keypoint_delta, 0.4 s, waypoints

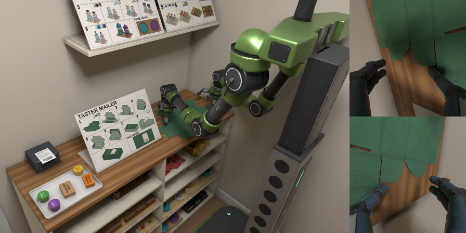R 261 936 1601, -52 76 38, -62 -65 45, 87, tips 0 -52 146, 12 53 146, -12 53 146. L -17 936 1396, -20 76 61, 24 64 -73, 88, tips 0 52 146, 12 -53 146, -12 -53 146. Base. Camera 1845, 4 56 83, 100 -6 0

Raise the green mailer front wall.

R509502468501504494489498489t500496500i500500500m500500500 L530502451497504495484499499t500504499i500500500m500500500 B500500500
